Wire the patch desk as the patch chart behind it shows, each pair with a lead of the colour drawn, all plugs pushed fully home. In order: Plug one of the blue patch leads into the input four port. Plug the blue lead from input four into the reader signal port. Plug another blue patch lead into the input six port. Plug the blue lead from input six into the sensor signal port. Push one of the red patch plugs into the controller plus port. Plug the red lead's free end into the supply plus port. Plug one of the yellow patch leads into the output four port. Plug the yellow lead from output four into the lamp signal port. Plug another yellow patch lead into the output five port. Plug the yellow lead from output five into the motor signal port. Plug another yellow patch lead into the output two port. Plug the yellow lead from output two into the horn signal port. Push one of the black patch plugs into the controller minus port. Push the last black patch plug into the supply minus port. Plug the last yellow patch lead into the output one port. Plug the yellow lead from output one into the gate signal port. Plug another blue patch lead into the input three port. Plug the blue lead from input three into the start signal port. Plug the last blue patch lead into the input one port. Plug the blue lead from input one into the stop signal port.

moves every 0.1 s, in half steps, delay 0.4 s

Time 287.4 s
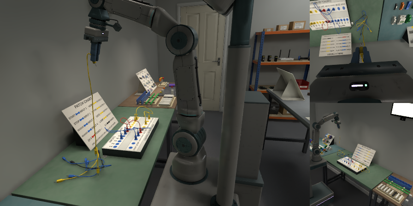C519 R435521452473596507477500403011e525504421

R474492468501498507500
R477488467502498505500
R476486469502500505500
R476482469502500505500
R479474475500500504500
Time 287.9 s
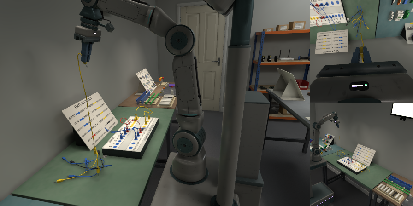C519 R428520443468594507477500403011e523504421

R486472484500500504500
R493482492
hold
hold
hold
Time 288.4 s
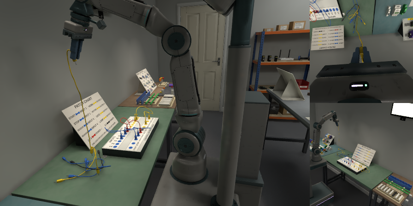C519 R422515435464593508478500403011e518504422

hold
hold
hold
hold
hold
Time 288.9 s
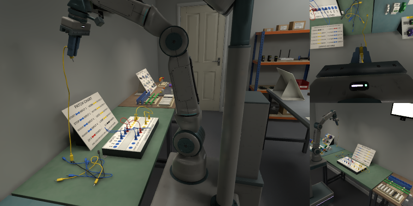C519 R421513435463593508478500402011e518504422

hold
hold
hold
hold
hold
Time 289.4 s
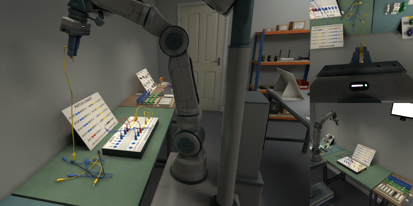C519 R422513435463593508478500403011e518504422

hold
hold
hold
hold
hold
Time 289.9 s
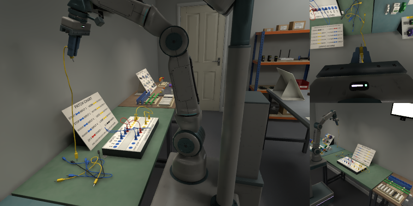C519 R422513435463593508478500403011e518504422

hold
hold
hold
hold
hold
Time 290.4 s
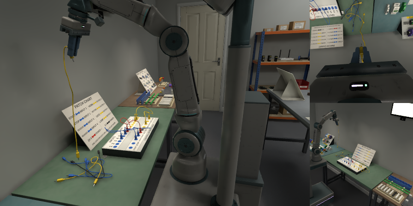C519 R422513435463593508478500403011e518504422

hold
hold
hold
hold
hold
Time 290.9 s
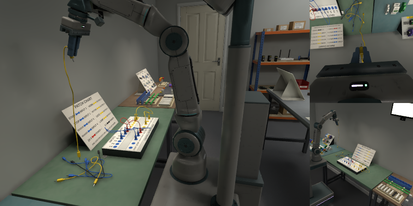C519 R422513435463593508478500403011e518504422

hold
hold
hold
hold
hold
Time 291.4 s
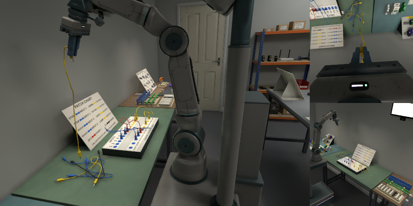C519 R422513435463593508478500403011e518504422

hold
hold
hold
hold
hold
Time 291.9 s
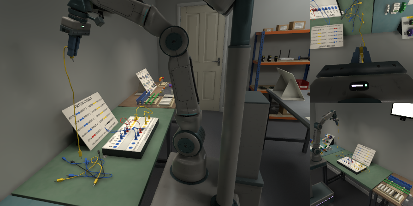C519 R422513435463593508478500403011e518504422

hold
hold
hold
hold
R505500507
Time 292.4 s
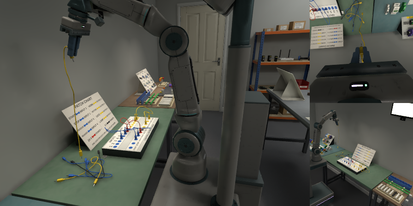C519 R422513435463593508478500403011e518504422

R510502515499500497500
R516504522
R520508531499500497500
R527510539
R532512546499500497500
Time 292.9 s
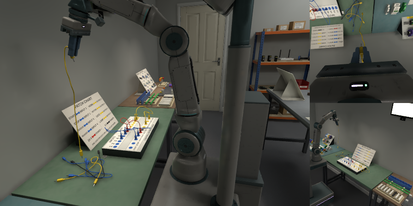C519 R423513436464593508478500403011e519504422

R538516556500500496500
R542520567500500496500
R547522574500502496500
R547526579498502495500
R545530582498500495500
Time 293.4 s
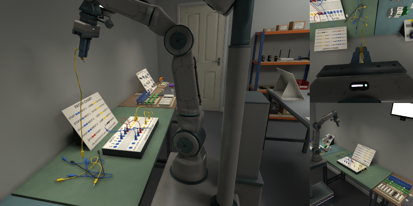C519 R430517447466594507478500402011e524504421

R544534584501500494500
R540538582500500496500
R535540579500500496500
R530544577
R525548572
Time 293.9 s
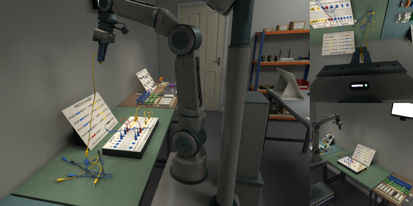C519 R442524469470595507478500403011e528503422

R520550565501500498500
R514554564
R507554565
R505552568501500503500
R506558580502500505500
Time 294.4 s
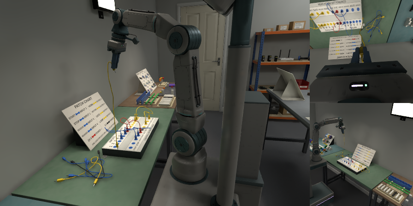C519 R450536488473596506478500402011e526504425

R504568592502502510500
R503576601502502513500
R504578599504500514500
R505582593504500514500
R504588588504500514500
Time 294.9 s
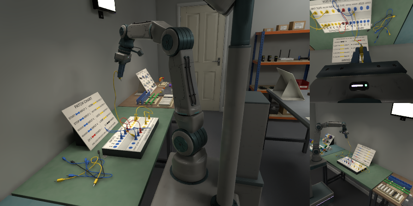C519 R452553509469595507477500403011e520505434

R503596585504500514500
R503600581506500514500
R503602576504502514500
R500600572504502514500
R499600570504500514500
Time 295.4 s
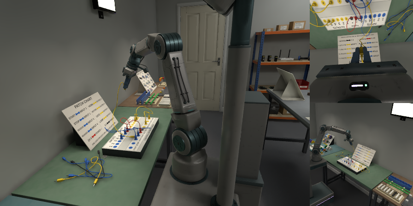C519 R453576534458590509478499402011e513510449

R501602566504500514500
R502606560504500514500
R502610553503500511500
R498606538
R498600521501500503500
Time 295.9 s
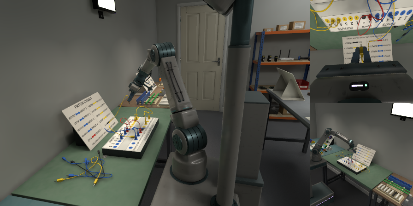C519 R453604554448584512477500403011e509521469

R498586508
R501570503
R498550499
R499536497
R499522497
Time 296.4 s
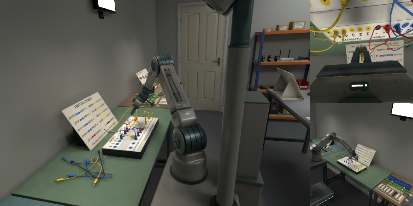C519 R454631563443581513477500403011e509534486

R500514500
R500506500
hold
hold
R500500500
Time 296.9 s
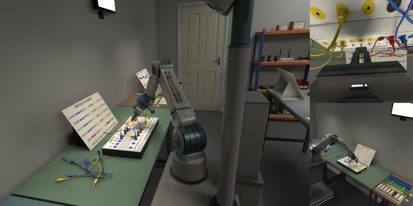C519 R454640562443581513477500403011e509538489

R500504500
R502508501
R502510501
R500510500
R500512500
R500512500
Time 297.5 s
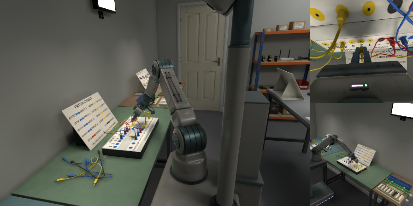C519 R454641562443581513478500403011e510539490

R500512500
R503512499
R503514499
R501516498
R501516498
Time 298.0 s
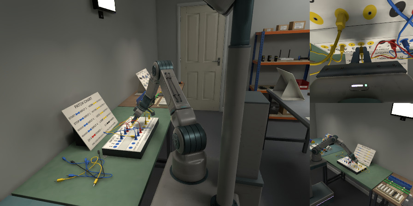C519 R453644563443581513478500403011e510540491

R501520498
R500522500
R503522499
R503526499
R499502502500500500500
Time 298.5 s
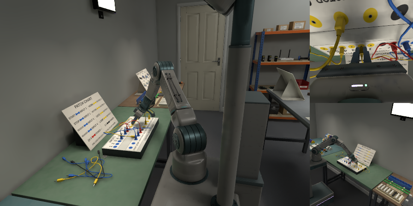C519 R453646562442580514477501403011e510541493

R500502500499500497500
hold
hold
hold
hold
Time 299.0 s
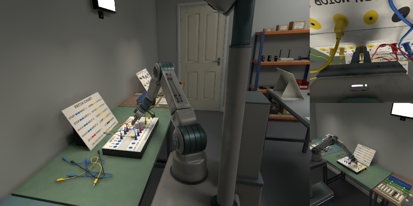C519 R453647563442580513478500403011e511541493

R500502500500500500515
R502502501498500499510
hold
R501496498
R504490497
R505478498
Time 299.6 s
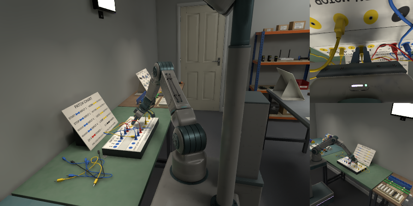C519 R454647563442581513478500403026e511542493

R508468497
R511460497
R515454497
R513450498
R505452498
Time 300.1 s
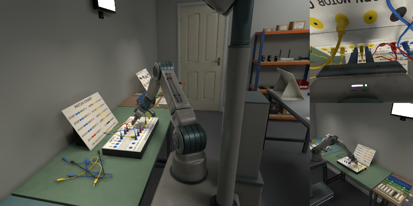C519 R455644562443581513478500403021e511539491

R497448492498496490500
R494436481496492478500
R491438457494488465500
R489452435492484451500
R487472421492480442500
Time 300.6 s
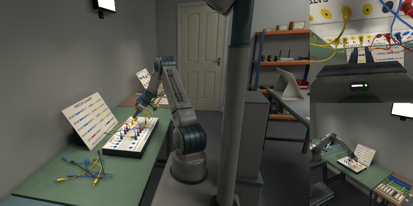C519 R457631562443581513478500402021e511532484

R485486413493480440500
R487494412496480439500
R487498414500480439500
R485504413502480440500
R486508411502480440500
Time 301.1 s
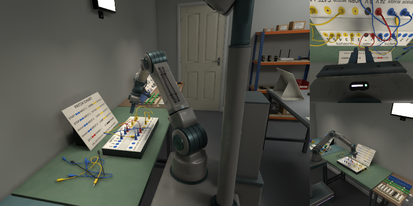C519 R455619546479598502492500400021e495526469

R487520414503482443500
R488534419506484449500e427532446
R492546442505488464500
R494550472502494483500
R500542496
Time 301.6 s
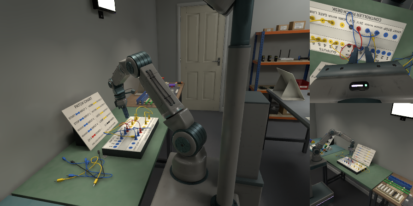C519 R451619523532595504510500401021e477529454

R500528500
R501512498
R501504498
hold
hold
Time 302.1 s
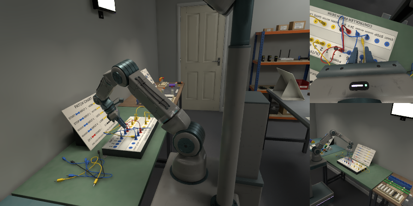C519 R450629514551586509517501402021e468535450

R502502501500498500497
R513520500500494500497
R527536501499490497500
R532544499499488497500
R531544501501490498500
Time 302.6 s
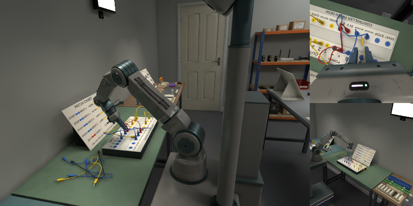C519 R450631513551586509517500402021e468535450

R524536501
R517526502500498500500
R512520502
R510518503
R510514503
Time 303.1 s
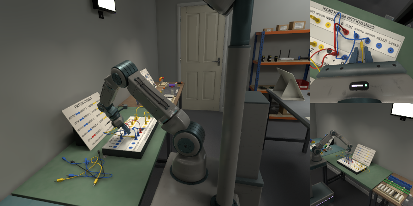C519 R457641513551585513525500403018e467536450

R508512502
hold
hold
R500500500500500500482
hold
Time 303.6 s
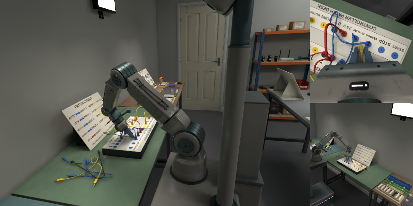C519 R460646514551585513526500403018e467538452

R500500500
hold
hold
hold
R496492500
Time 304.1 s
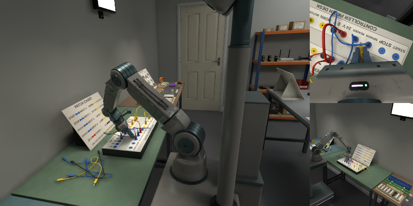C519 R460647514551585513526500403011e466538452

R490484497
R485474494
R480466494499500502500
R478458495499502506500
R478452495497504510500
R480446494495506518500
R482438495493510526500
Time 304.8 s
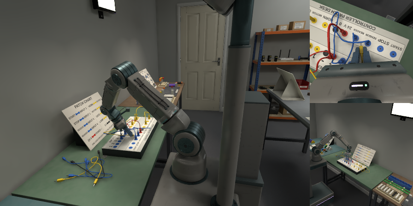C519 R457641513551585513526500403011e468536450

R488420496492514537500
R493406501492518545500
R508400520493520553500
R525408543495522556500
R544446571496522559500
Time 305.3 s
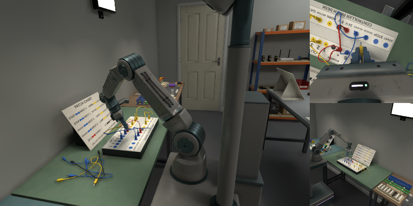C519 R452625512533594506519500402011e480525449

R556486591497522557500
R560514601502522557500
R561528600503520558500e550510560
R559542594507520560500
R555560590509522557500
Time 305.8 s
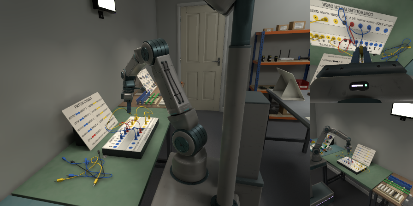C519 R460607525482598500499500400011e504514453

R543578568509518543500
R529588544507512529500
R512586520503506515500
R504574505
R500556500
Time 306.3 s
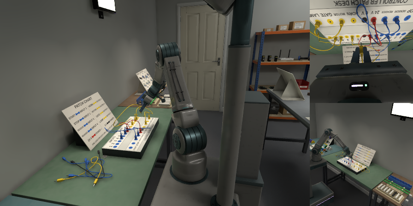C519 R474620549438578513480500402011e517521472

R499542497
R499528497
R500514500
R500506500
hold
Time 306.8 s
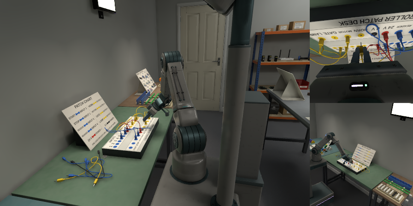C519 R476638552434573515478500403011e520529484

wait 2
R498502499
R495506497
R493508496
R496510498
R500510500
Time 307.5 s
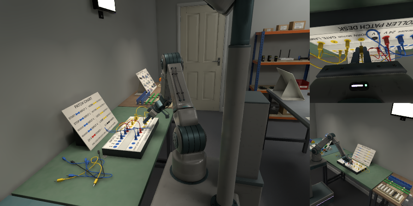C519 R476640552434573515477500403011e520531485

R500510500
R500510500
R500512500
R500514500
R501514498
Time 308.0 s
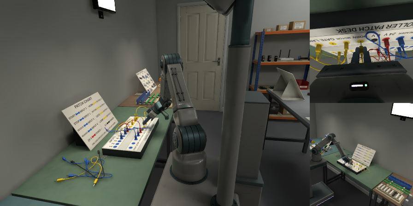C519 R475642552434573515478500403011e520532487

R501514498
R501516498
R500518500
R500522500
R500522500
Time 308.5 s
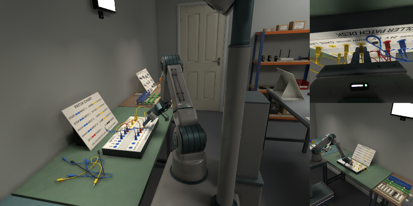C519 R475644552433573516478501403011e520533488

R500524500
R499502502498500499500
hold
R498502499500500496500
hold
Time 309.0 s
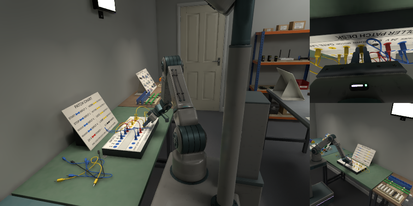C519 R475646552432572516478501403011e521535489

hold
hold
R500502500498500499514
R500502500499500497510
hold
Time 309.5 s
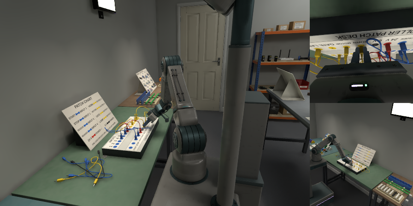C519 R475646552433573516477500403011e521534489

hold
R501498498
R503494499
R505486498
R510476498
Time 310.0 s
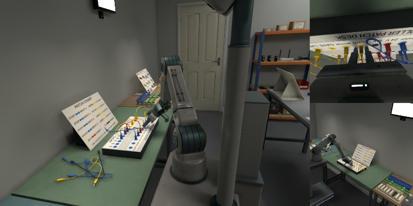C519 R475646552434573516478500403021e520534489

R513466498
R516458495
R516450495499500502506
R511448497
R500448496500500500500
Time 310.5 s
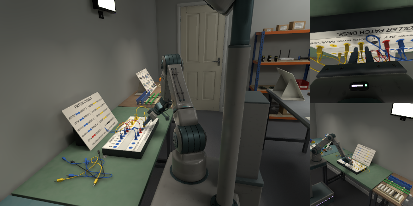C519 R477641551434573516477500403021e521531486

R483444480501500498500
R469444456500500496500
R454460433497500492500
R443480420497500489500
R438494416497500489500
